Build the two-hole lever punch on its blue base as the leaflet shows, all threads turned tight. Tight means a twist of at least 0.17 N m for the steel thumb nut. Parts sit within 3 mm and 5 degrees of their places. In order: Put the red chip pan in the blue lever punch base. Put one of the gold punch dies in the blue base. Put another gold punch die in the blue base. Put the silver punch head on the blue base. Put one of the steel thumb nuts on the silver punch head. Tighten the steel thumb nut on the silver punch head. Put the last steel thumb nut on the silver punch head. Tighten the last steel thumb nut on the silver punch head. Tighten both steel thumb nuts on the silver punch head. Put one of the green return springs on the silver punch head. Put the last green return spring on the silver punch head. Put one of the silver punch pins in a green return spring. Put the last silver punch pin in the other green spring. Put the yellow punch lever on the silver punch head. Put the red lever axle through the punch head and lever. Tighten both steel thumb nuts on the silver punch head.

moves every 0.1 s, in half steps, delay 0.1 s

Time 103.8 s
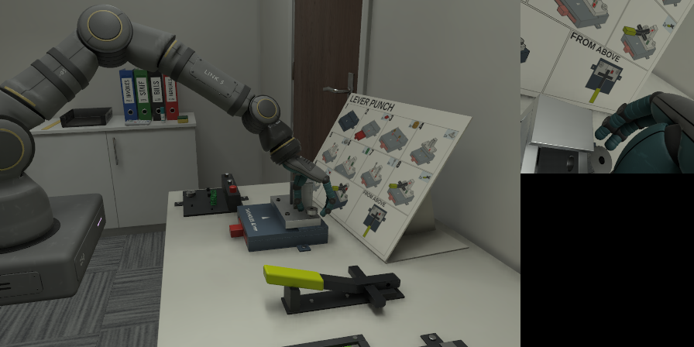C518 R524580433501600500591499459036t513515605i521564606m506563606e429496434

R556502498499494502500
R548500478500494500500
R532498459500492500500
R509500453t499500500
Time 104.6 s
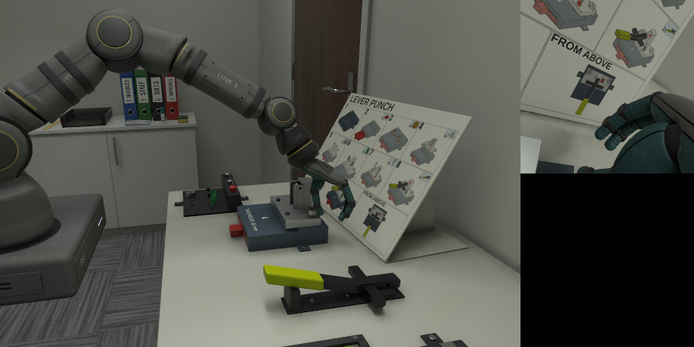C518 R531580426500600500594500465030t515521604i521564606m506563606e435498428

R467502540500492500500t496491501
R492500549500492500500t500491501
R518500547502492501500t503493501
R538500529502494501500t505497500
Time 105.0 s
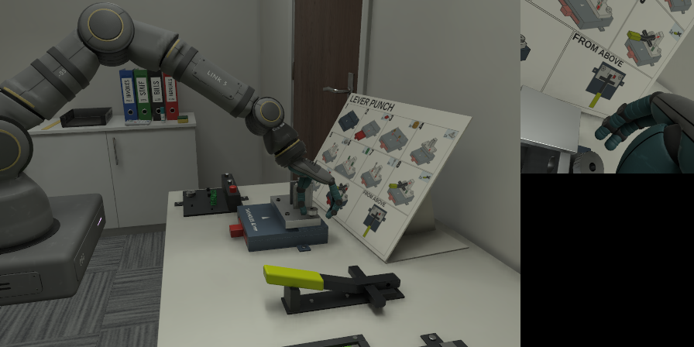C518 R526580430500600499595499468038t507513604i521564606m506563606e431495430

R547500504500494500500t505500500
R539500479500494500500t504503500
R526498460500494500500t502505500
R504498453501494498500t500505500
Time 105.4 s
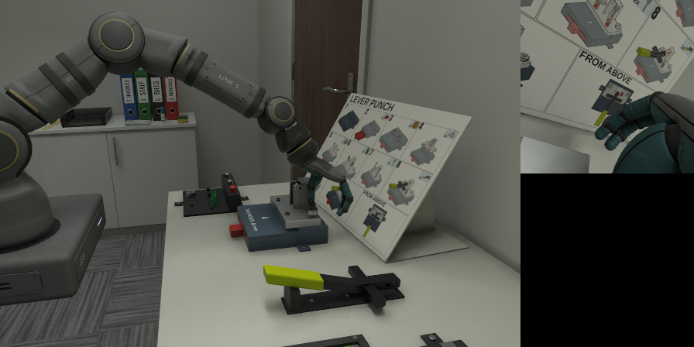C518 R532580433500600500596500472042t515509605i521564606m506563606e436499429

R480498456500494500500t497506499
R460500469500494500500t493505499
R449502493500492500500t491500500
R454504519500492500500t491494501
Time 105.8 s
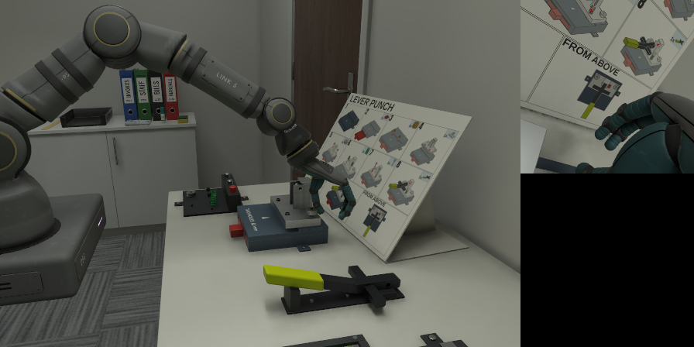C518 R531579427500600500597500474027t517524603i521564606m506563606e435497426

R470504542500492500500t494489502
R496502551500492500500t498488502
R521502547t502490501
R539500528500494500500t506495501
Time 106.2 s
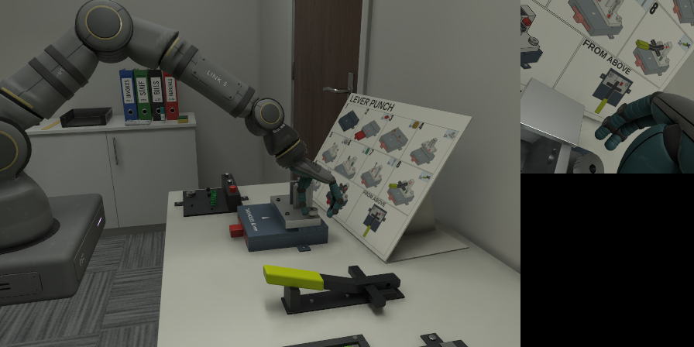C518 R526580432500600500598499479039t504512604i521564606m506563606e432494427

R548500502500494500500t508500501
R541500477500494500500t508505500
R523500457500494500500t505509500
R499500453500494500500t501511500
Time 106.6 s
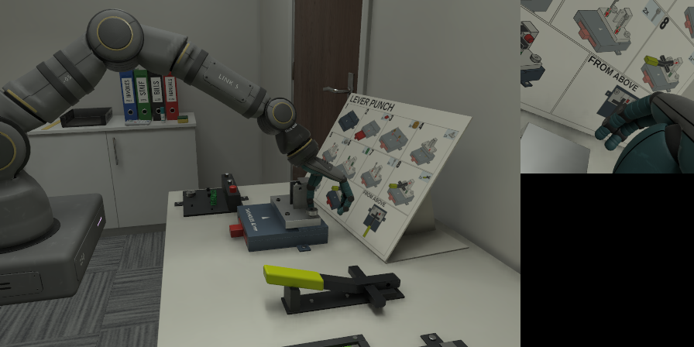C518 R532580434500600500598500481046t514505605i521564606m506563606e436498426

R475500455500492500500t496510499
R458500473500492500500t491507500
R450502498500492500500t490500500
R457504523500492500500t491493501
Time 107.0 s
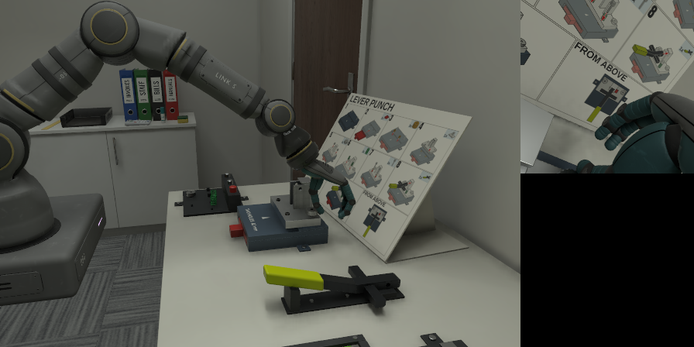C518 R530579428501600500599499485025t517526603i521564606m506563606e436495422

R473504545500492500500t494488502
R498502550t499485502
R524502546502494501500t504486502
R542500527502494501500t509492501
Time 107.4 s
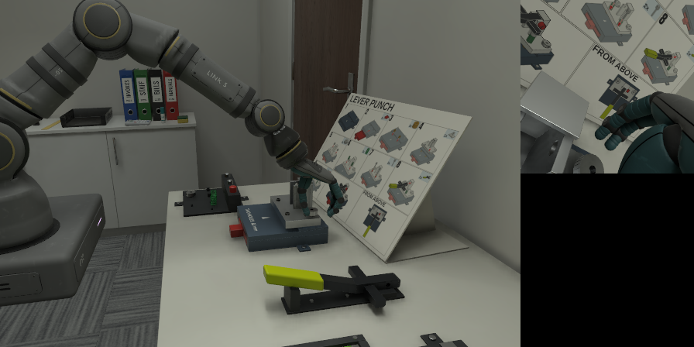C518 R526580431501600500599499488034t502517603i521564606m506563606e433493424

R549500500500494500500t511500501
R539500473500492500500t508506501
R519500457t504509500
R495500452500494500500t500511500
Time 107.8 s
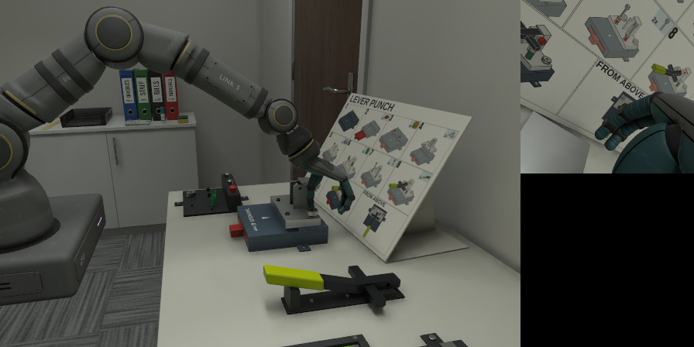C518 R533580434500600500600500492045t518506605i521564606m506563606e437497423

R470500456500494500500t496510500
R457500474500492500500t492506500
R450502501500492500500t491498501
R459504527499492502500t489491502
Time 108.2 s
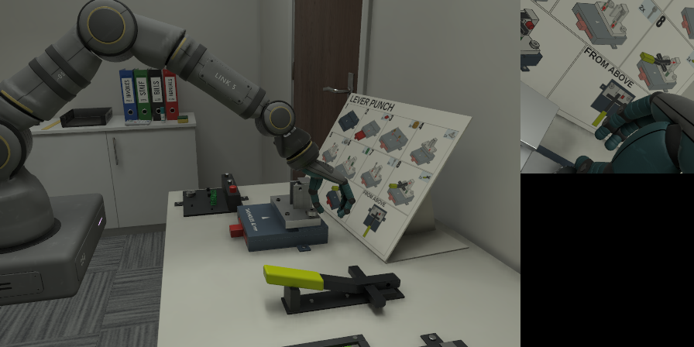C518 R530579428501600500600499495023t521528602i521564606m506563606e436494418

R476504547499492502500t489483503
R497504552499492502500t493477503
R519504543500492503500t499472504
R530504526502492501500t505469504
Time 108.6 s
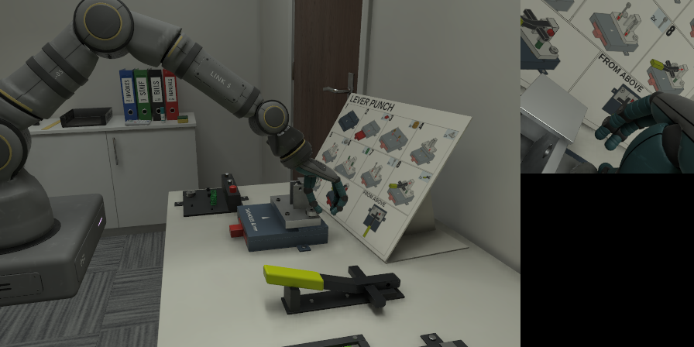C518 R529580432501600499600499498019t501532600i521564606m506563606e435493420

R535504503502494501500t511469504
R522504479500494500500t515471503
R503506461500494500500t516475501
R480506459502494501500t513480500
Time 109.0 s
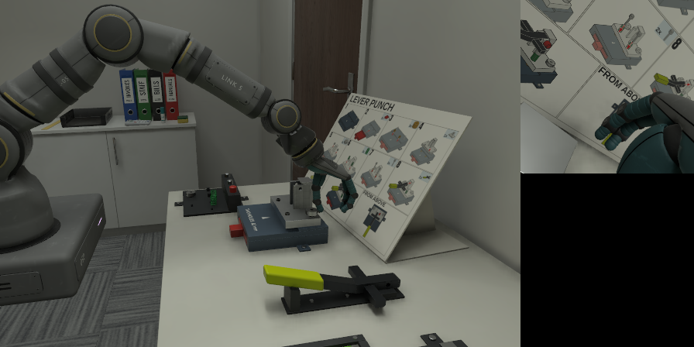C518 R534579433501600500600499503037t508514604i521564606m506563606e439496418

R459508468502494501500t509482499
R444508489500494503500
R434508514499494502500
R439508528499494502500t499473500
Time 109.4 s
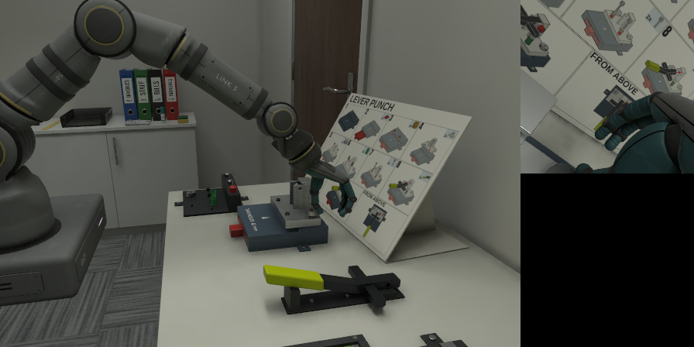C518 R530579428501600500600499505032t516519604i521564606m506563606e437493414

R462502529t502483499
R485500511500498500500t495508501
Rt495517501
Rt496518501
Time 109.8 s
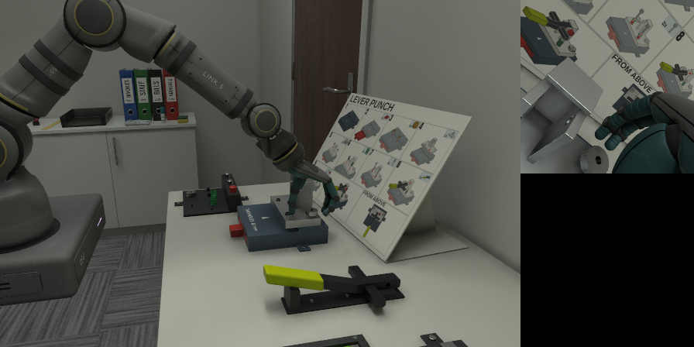C518 R524580432500600500600500508051t515500605i521564606m506563606e433490416

hold
hold
R508500479500498500500
R515500462
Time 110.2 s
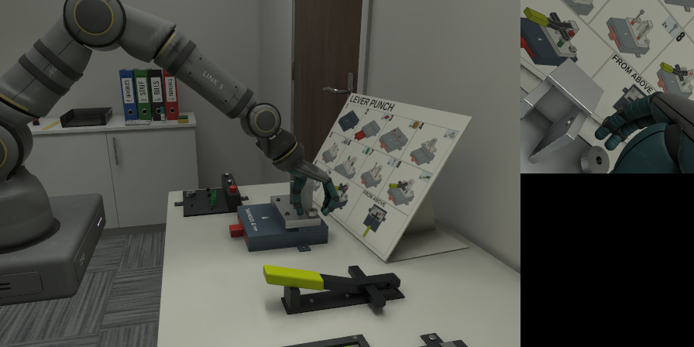C518 R524580432500600500600500508037t513514605i521564606m506563606e433490415

R529502466500496500500
R533500492
R518500513502496501500
R497500522
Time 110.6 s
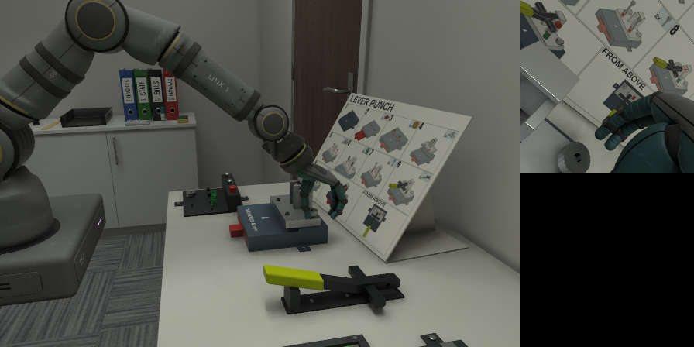C518 R528580428500600500600500510037t513514605i521564606m506563606e436491412

R486500527500496500500
R487500535500496500500
R501500540500496500500t504501500
R511498537t506503499
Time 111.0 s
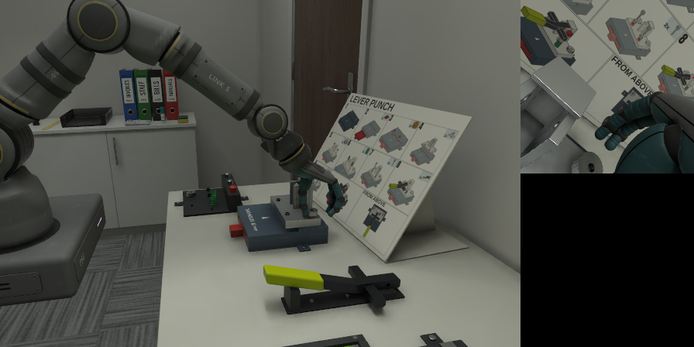C518 R526580432500600500599500512039t509512605i521564606m506563606e436492413

R496498529500496500500
R479498512t505508499
R480500469500496500500
R499500433t499501500
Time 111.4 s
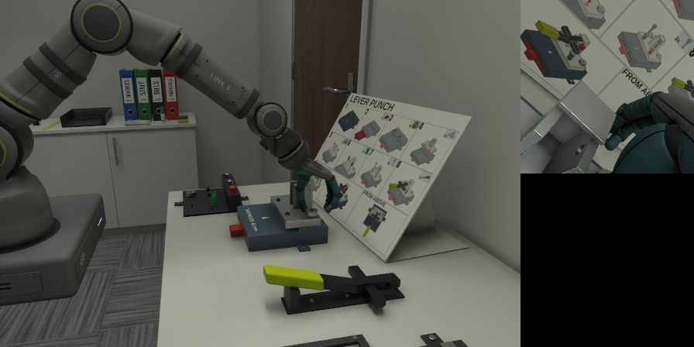C518 R525580436500600500599500514035t515516604i521564606m506563606e436492415

R522500437500496500500
R534500470t498498501
R518500503500496500500
R496500519500496500500
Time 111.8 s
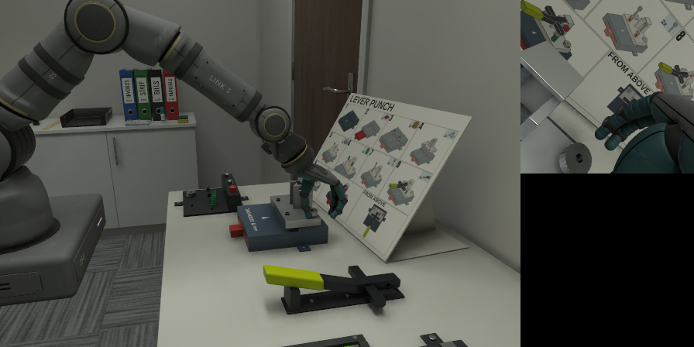C518 R528580429500600500599500515036t513515604i521564606m506563606e437492409

R485498528t500501500
R484498536500496500500
R498498540
R509498539501496498500t505503500
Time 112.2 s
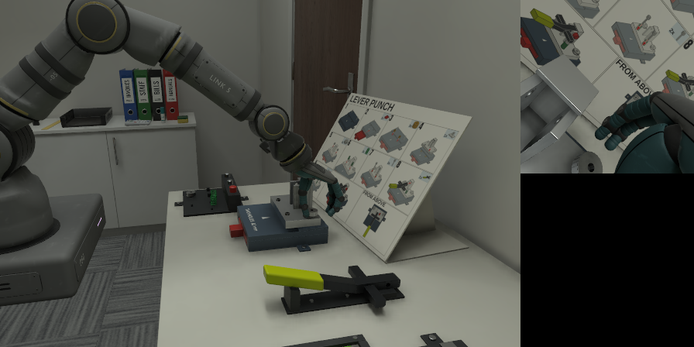C518 R526580432500600499598500517039t509512605i521564606m506563606e437492411

R496498529501496498500t506505500
R479500509t505507499
R483500466500496500500t502507499
R503500431t499501500
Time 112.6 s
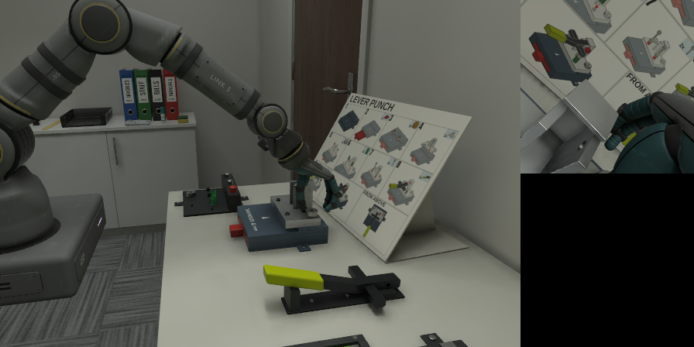C518 R525580437500600500598500519035t515516604i521564606m506563606e436492413

R527500438502496501500
R534498473502496501500
R518500506t498499500
R495498521500496500500
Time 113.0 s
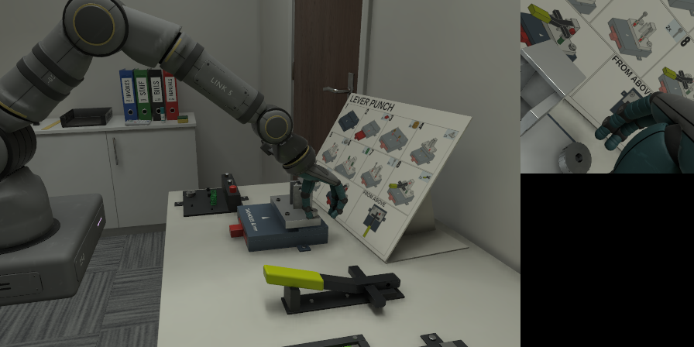C518 R528580429500600500598500521036t513515605i521564606m506563606e438492406

R483500527
R483498534500496500500t502501500
R497500539500496500500t504501500
R505498538500496500500t506503500
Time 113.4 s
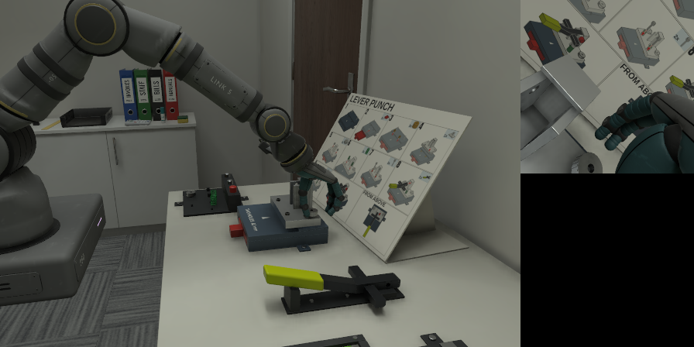C518 R526580433500600500597500523039t508512604i521564606m506563606e437492407

R495498528t507505500
R477498508500496500500t505508500
R484500467t503507500
R506500433500496500500t499501500
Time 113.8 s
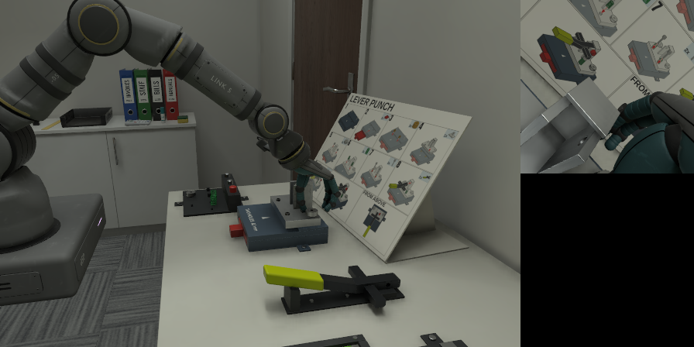C518 R526580437500600500597500525037t514514604i521564606m506563606e437492410

R530500440500496500500t498499500
R536500474
R518500506500496500500
R494500518500496500500
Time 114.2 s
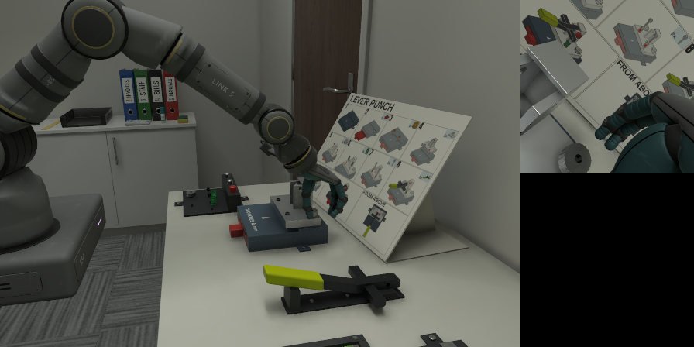C518 R528580429500600500596500527036t513515605i521564606m506563606e438493404

R481498526
R481498533501496498500
R494500540
R502500538500496500500t506502500
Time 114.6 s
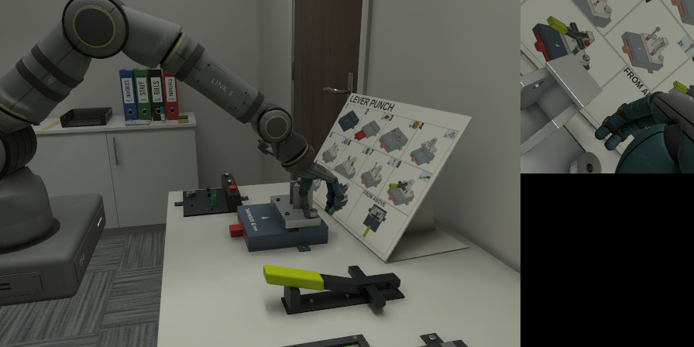C518 R527580432500600500596500529038t508513604i521564606m506563606e438492405

R491500530t507505500
R475500511500496500500t505508500
R473498486t502507500
R486498465500496500500t499502500
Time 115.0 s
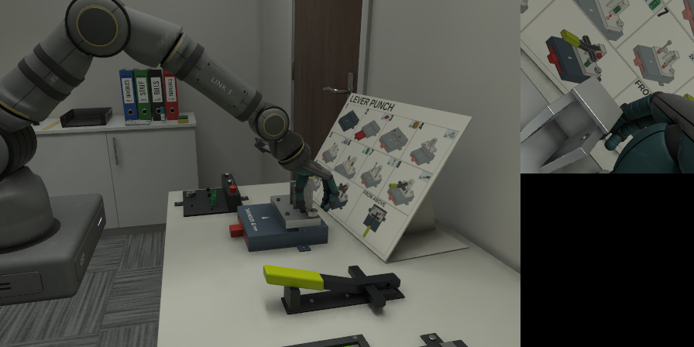C518 R525580437500600500595500531037t514514605i521564606m506563606e437492407

R497498466t498499500
R503500475
hold
hold
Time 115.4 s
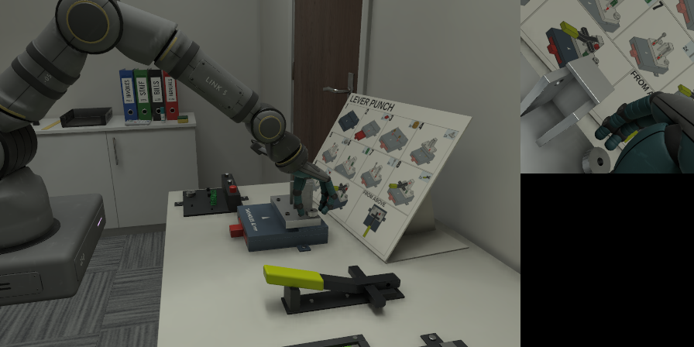C518 R524580432500600500595500533035t513516605i521564606m506563606e436491403

hold
hold
R497502500502470501500
R497502500502440501500
R498500499502412501500
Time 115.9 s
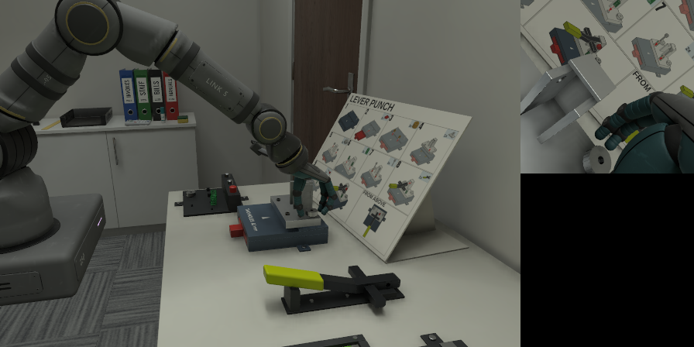C518 R523581432499600499592501538036t513515605i521564606m506563606e437491402

R502496497503402500500
R505496496504398498500
R502496497504404498500
R500496497504428498500i500497499
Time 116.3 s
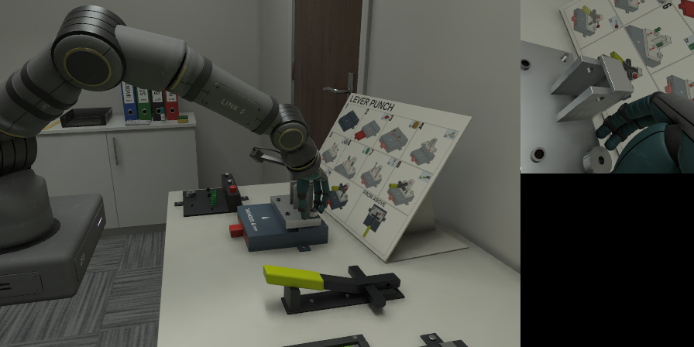C518 R524581432499600499562501579037t513515605i520566606m506563606e442501385

R497498498
hold
hold
Ri500501500
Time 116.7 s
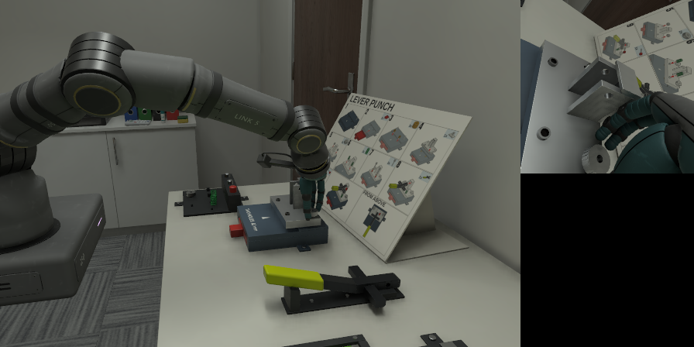C518 R523580432500600500541500591035t513515605i520563605m506563606e446509380

hold
Rt500505500i500496501m500494500
hold
Rt500505500i500495500m500494500
Rt500505500i500493500m500494500
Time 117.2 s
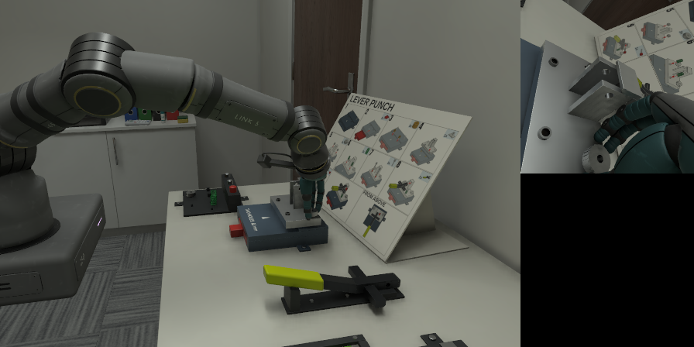C518 R523580432500600501541499591030t513518605i520561606m506560606e446510380

Rt500504500i500493500m500494500
Rt500505500i500494500m500494500
Rt500499500i500493500m500494500
Ri500493499m500499499
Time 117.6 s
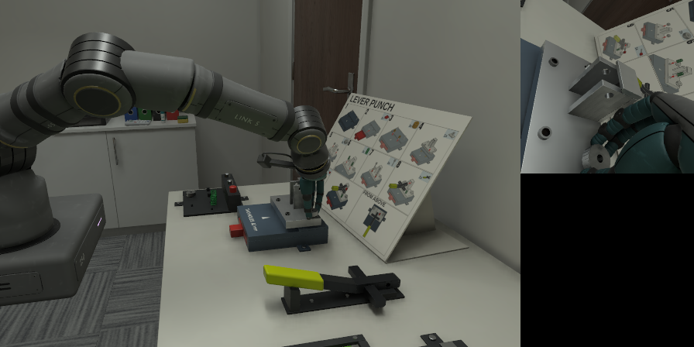C518 R523580432500600501541500591019t513522605i520553606m506553606e446510380

Rt500506498i499496498m499496498
Rt501518495i498494497m499493496
Rt502526491i498491496m499489495
Rt501520494i498492497m500491496
R501498498500512500500t501518494
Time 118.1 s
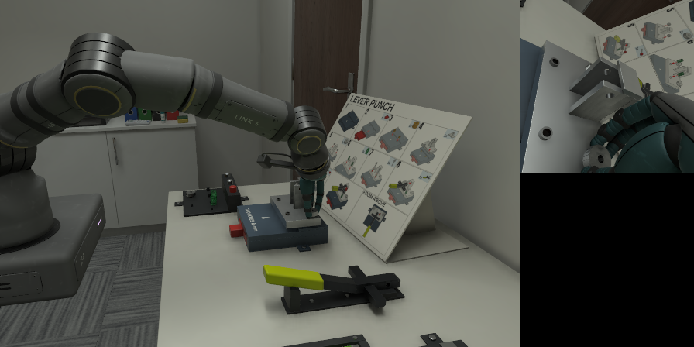C518 R523581432500600501541500591015t514524604i520551605m505552605e446510380

R500498500500532500500
R500498500500552500500
R500498500500566500500t501519494i499491497
R500498500500570500500m499490496
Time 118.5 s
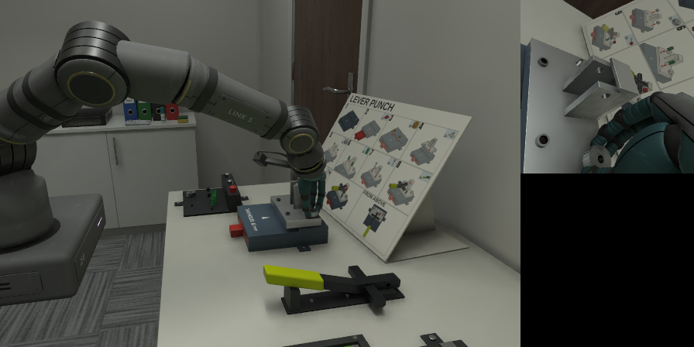C518 R523581432500600500556500583015t513523604i520551605m506552605e444506381

R500498500500572500500
R501500498500572500500
R500500497499574502500
R500498497500562500500
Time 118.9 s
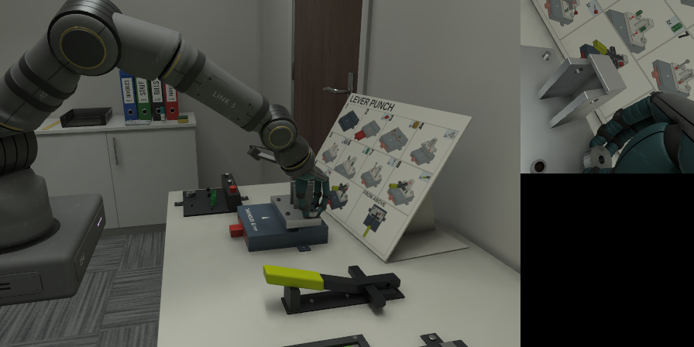C518 R523581432500600501580500560015t512523604i520550605m506552605e440496389

R500498497500542500500t504521493i498491497m499488495
Rt504523491i498490496m499487494
R500498497t505524491i498489496
hold
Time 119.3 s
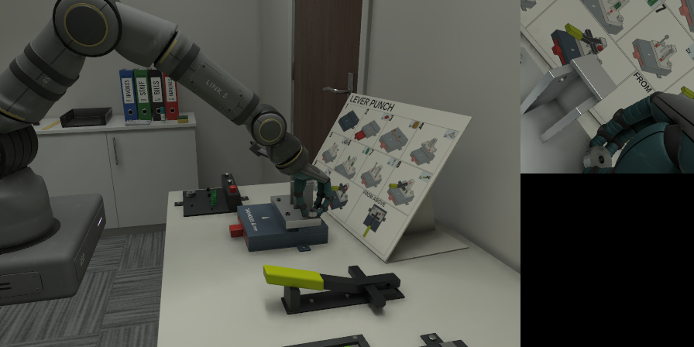C518 R523581432500600501593500536015t512524604i520550605m506552606e437491400

Rm499486494
R500498500500502500500
R500500500499522502500
R498500499499542502500
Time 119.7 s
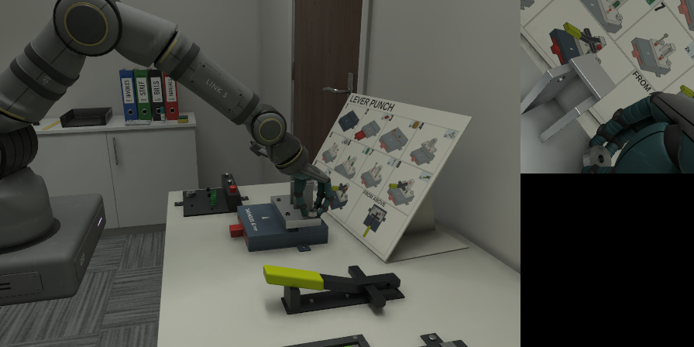C518 R523581432500600501594500535015t513524604i521550605m505552606e437491401

R500498500500542500500
hold
hold
R500498497
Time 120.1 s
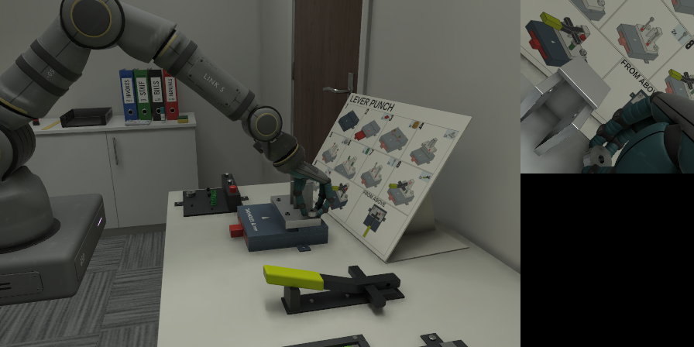C518 R523581432500600501599500517014t513524604i521550605m505552606e435490410

hold
hold
hold
R498500499499524502500
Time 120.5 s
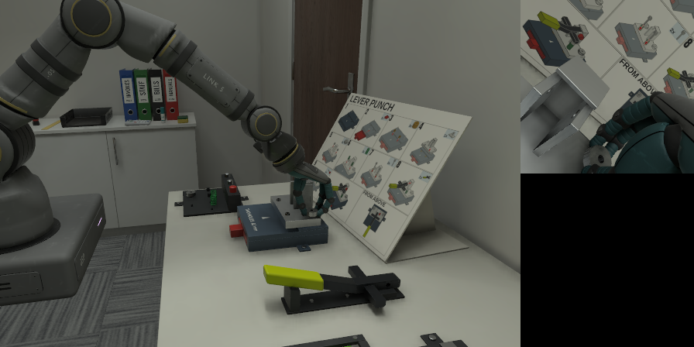C518 R523581432500600501599500516014t513524604i521550605m505552606e434490411

R498498499499544502500
R500498500500544500500
hold
hold
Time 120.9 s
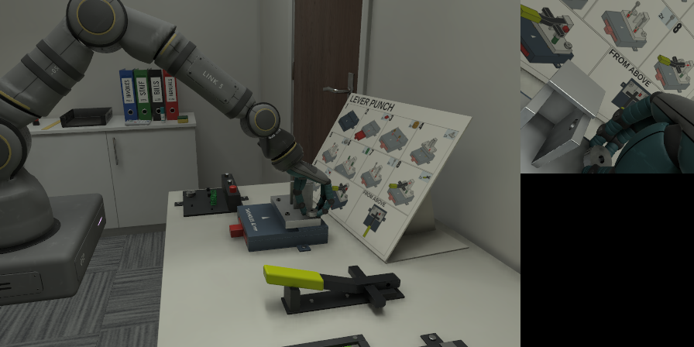C518 R523581432500600501600500498014t513524604i521550605m505552606e433490419

R500498497
hold
hold
R500498497499524502500
R500498497499544502500
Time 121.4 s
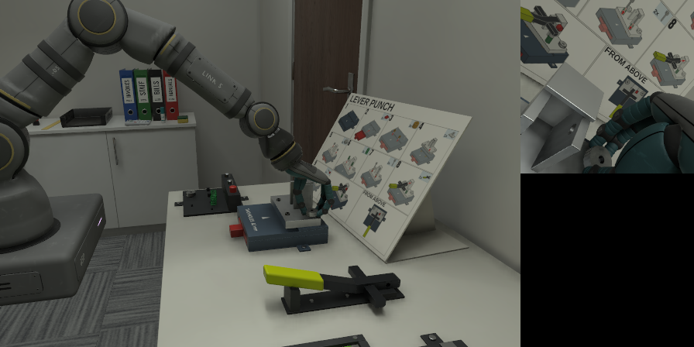C518 R523581432500600501600500495014t512524604i521550605m506552606e432491421

R500498497500546500500
hold
Rt507523491m499484492
hold
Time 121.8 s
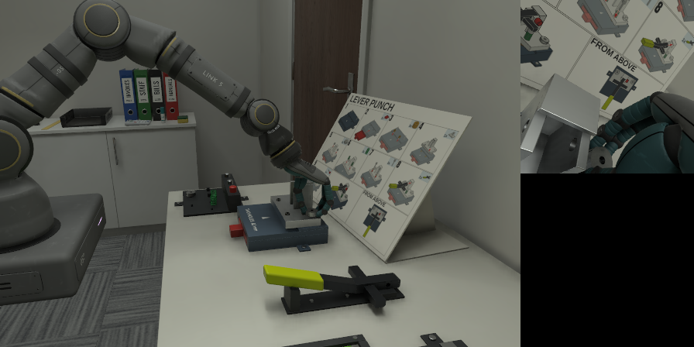C518 R523581433500600501597500476014t510524604i521549605m506554606e430493429

hold
hold
R500498497499518502500
R500498497499532502500t509524491
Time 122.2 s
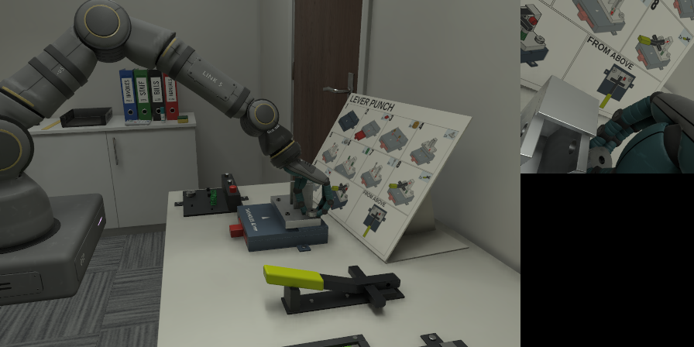C518 R524581432500600501597500474014t510524604i521549605m508553606e430494430

R500496497500534500500
hold
hold
hold
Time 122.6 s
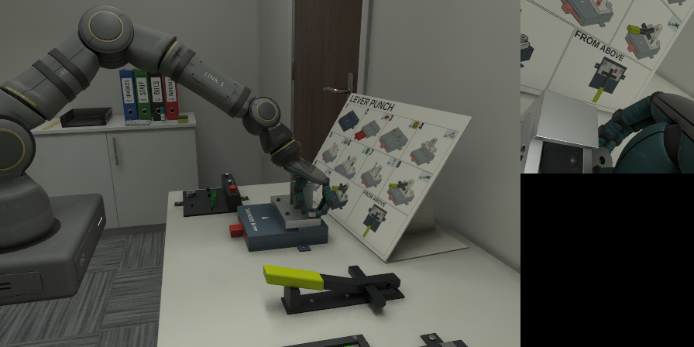C518 R524581433500600501592500460014t511524604i521549605m508554606e429496434

Rt510524490m496483491
hold
Rt505513496i498495498m498491496
Rt499500500i500499500m501500500
